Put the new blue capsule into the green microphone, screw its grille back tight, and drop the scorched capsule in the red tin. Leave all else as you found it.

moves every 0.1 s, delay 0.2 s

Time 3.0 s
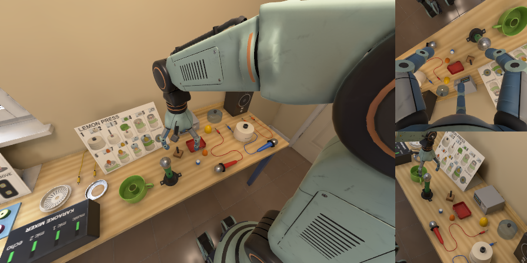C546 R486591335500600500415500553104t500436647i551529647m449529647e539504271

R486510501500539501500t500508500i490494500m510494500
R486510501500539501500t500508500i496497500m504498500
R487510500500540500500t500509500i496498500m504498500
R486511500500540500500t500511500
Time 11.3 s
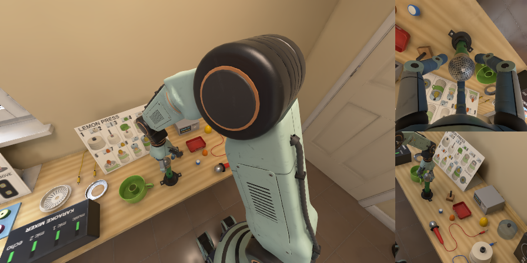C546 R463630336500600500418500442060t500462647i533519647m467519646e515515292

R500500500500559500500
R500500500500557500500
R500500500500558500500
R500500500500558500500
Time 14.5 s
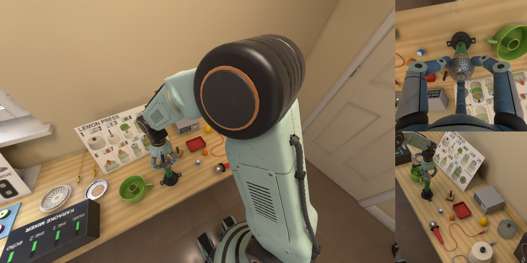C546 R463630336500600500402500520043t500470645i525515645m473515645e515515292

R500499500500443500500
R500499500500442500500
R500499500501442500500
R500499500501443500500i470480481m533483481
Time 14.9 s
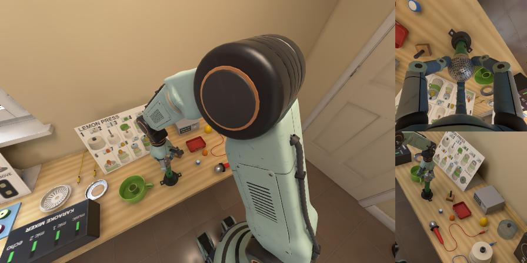C546 R463630336500600500430500429043t500470645i525515645m473515645e515515292

R500499500500442500500t500519492i476484487m526486487
R500500500500442500500t500507498i491494497m509495497
R500500500501446500500t500499500i500501500m499500500
R500500500501468500500t500497500i502502500m497501500
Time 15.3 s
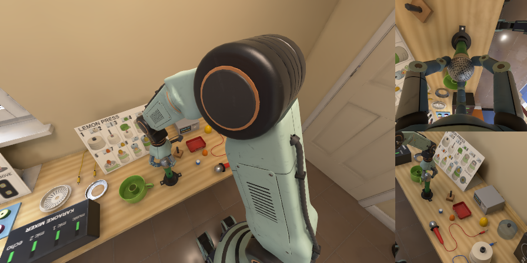C546 R463630336500600500510500400044t500470645i525515645m474515645e515515292

R500500500500488500500t500496500i504502500m497502500
Ri503501500m498502500
hold
R500500500500504500500t500498500i503501500m498501500
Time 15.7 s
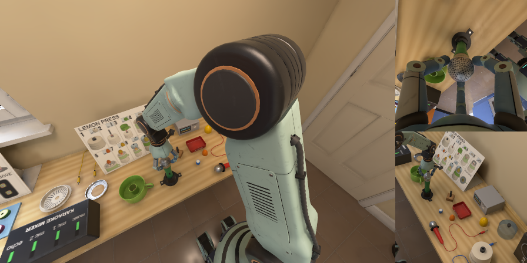C546 R463630336500600500558500418049t500468646i527517646m471516646e515515292

R500500500500525500500t500498501i503501501m498501501
R500500500500547500500t500498501
R500500500500556500500t500498501m499501501
R500500500500557500500i501501500
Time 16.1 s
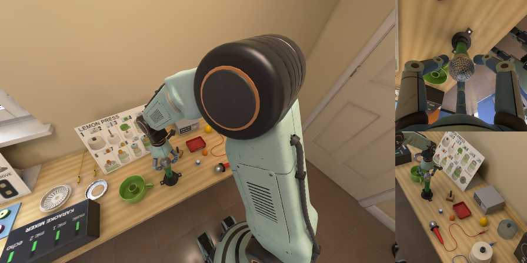C546 R463630336500600500545500411056t500464646i531518646m469518646e515515292

R500500500500557500500
R500500500500557500500
R500500500500558500500
R500500500499558500500
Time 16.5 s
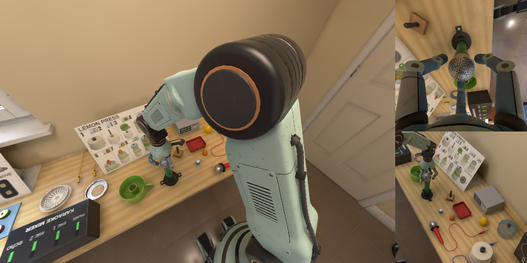C546 R463630336500600500471500404059t500463647i532519647m467519647e515515292

R500500500499557500500
R500500500500557500500
R500500500500558500500
R500500500500557500500
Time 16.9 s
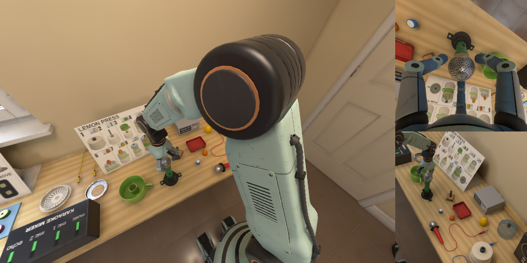C546 R463630336500600500404500471059t500463647i533519646m467519647e515515292

R500500500500558500500
R500500500500558500500
R500499500500558500500
R500499500500557501500
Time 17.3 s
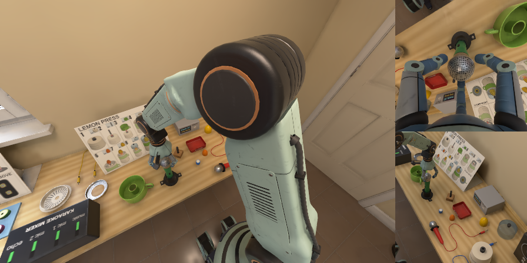C546 R463630336500600500412500547059t500463647i533519646m467519647e515515292

R500500500500557501500
R501500500500557500500
R500500500500558500500
R500500500500558500500t500501500i499499500m501499500
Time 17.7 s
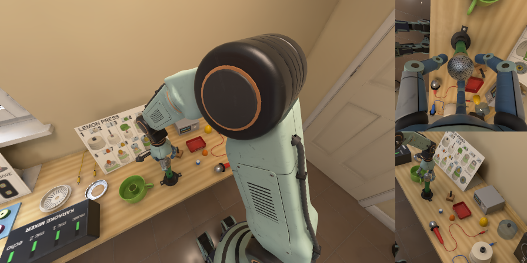C546 R463630336500600500491500600059t500463647i533519646m467519647e515515292

R500500500500559500500t500505499i495497499m506497499
R500500500500554500500t500505500i496497500m504498500
R500500500500532500500t500511500i490494500m510495500
R500500500500511500500t500508498i490494497m510494497
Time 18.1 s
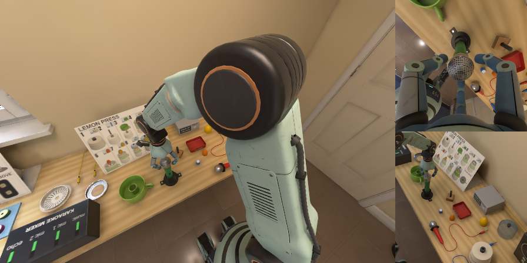C546 R463630336500600500572500570057t500464647i532518646m469518647e515515292

Rt500518493i478487490m523486489
Rt500527487i467481480m533480479
Rt500527487i468481480m533481479
R500499500500496500500
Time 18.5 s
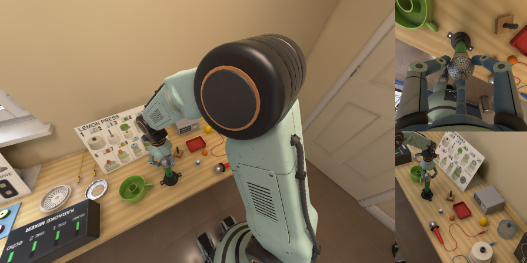C546 R463630336500600500589500546045t500469646i526515646m474515646e515515292

R500499500500475500500
R500499500500454500500
R500499500500444500500
R500499500500443500500
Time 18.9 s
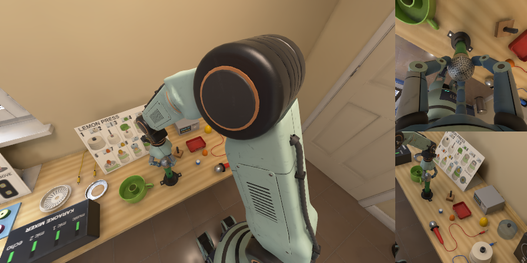C546 R463630336500600500580500560043t500470646i525515645m474515646e515515292

R500499500500442500500
R500499500500442500500
R500499500500443500500
R500499500500441500500
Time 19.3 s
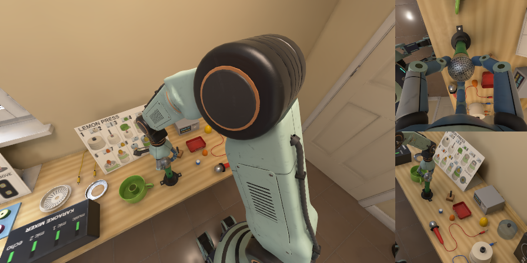C546 R463630336500600500506500600043t500470646i525515645m474515646e515515292

R500499500500442500500
R500499500500443500500
R500500500500442500500
R500500500500442500500
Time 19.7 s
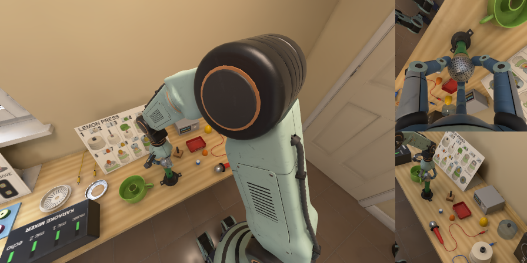C546 R463630336500600500427500569043t500470646i525515645m474515646e515515292

R500499500501442500500
R500499500501442500500
R500499500500442500500
R500499501500443499500
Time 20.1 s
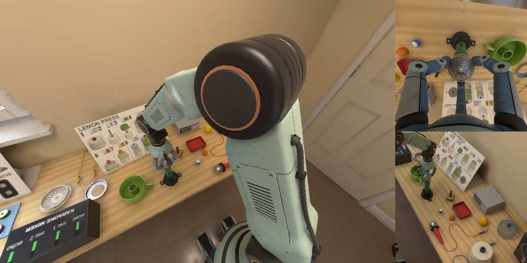C546 R463630336500600500400500498043t500470646i525515645m474515646e515515292

R500500501501442500500
R500500500500443500500
R501499500500442500500
R500499500500442500500t500519492i477484488m526486487
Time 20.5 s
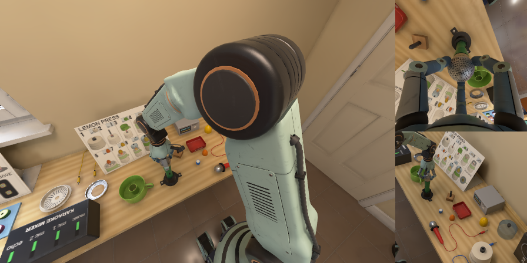C546 R463630336500600500446500416043t500470646i525515645m474515646e515515292

R500500500501442500500t500507498i491494497m510495497
R500500500501446500500t500499500i501500500m499500500
R500500500500466500500t500497500i502502500m497501500
R500500500500488500500t500496500i504502500m496502500
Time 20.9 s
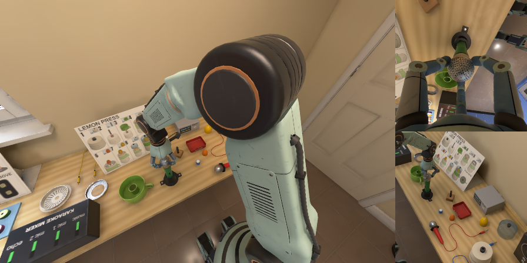C546 R463630336500600500520500402044t500470646i526515645m474515646e515515292

Rt500494500i505503500m495503500
Ri505502501
R500500500500504500500
R500500500500524500500
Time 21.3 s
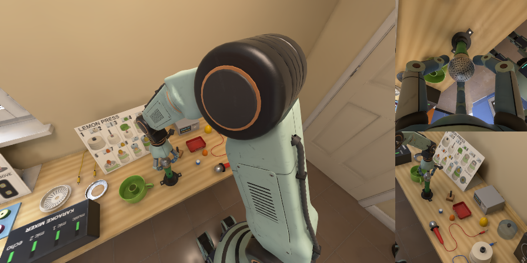C546 R463630336500600500558500419053t500465646i529518646m469517646e515515291

R500500500500546500500
R500500500500555500500
R500500500500558500500
R500500500500557500500
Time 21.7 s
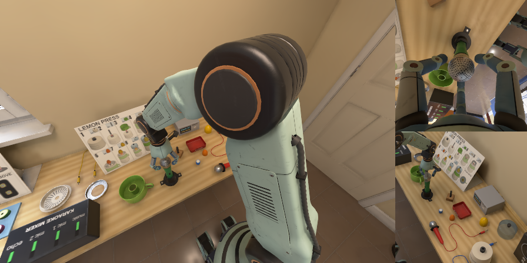C546 R463630336500600500536500407060t500462646i532519647m467518646e515515291

R500500500500558500500
R500500500500559500500
R500500500500558500500
R500500500500557500500
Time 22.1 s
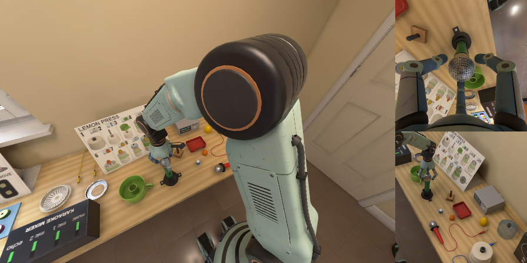C546 R463630336500600500442500419060t500462646i533519647m467519646e515515291

R500500500499557501500
R500500500500558501500
R500500501500558500500
R500500500500559500500
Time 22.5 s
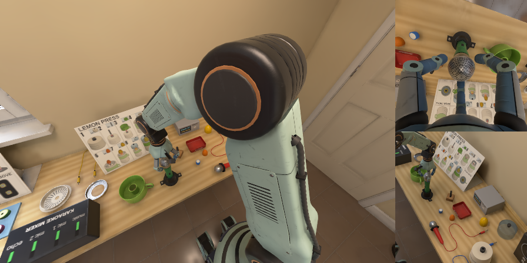C546 R463630336500600500400500493060t500462646i533519647m467519646e515515292

R500500500500557500500
R500499500500558500500
R500500500500558501500
R500500500500558501500
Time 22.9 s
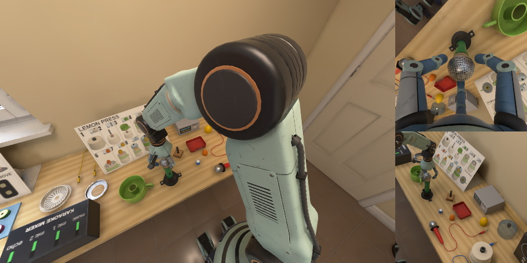C546 R463630336500600500431500573060t500462646i533519647m467519646e515515291

R500500500499557500500
R500500500500557500500
R500500500500558500500t500499500
R500499500500557500500t500505499i492495498m507496498
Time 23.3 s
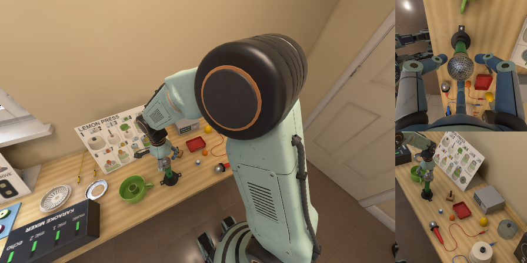C546 R463630336500600500501500600060t500462646i533519647m467519646e515515292

R500500500500553500500t500504500i496498500m504498500
R500500500500533500500t500510501i490494501m510495501
Rt500510501i497498501
R500500500t500500501i499499500m499501500
